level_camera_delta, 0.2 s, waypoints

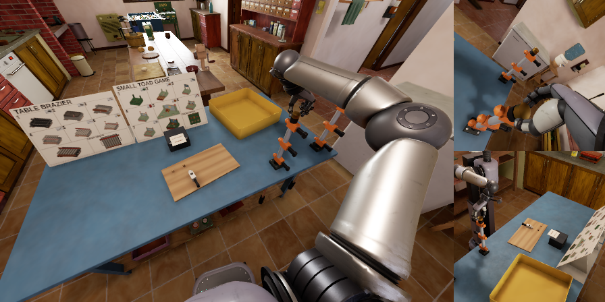R 260 332 479, 0 100 0, 99 0 12, 31, tips 13 18 104, 20 61 105, 6 61 105, -8 36 47. Base. Head -15 49. Camera 658, 0 75 66, 100 0 0

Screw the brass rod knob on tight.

R500500500500500500503t500498500i500501500m500500500r500499503 B500500500
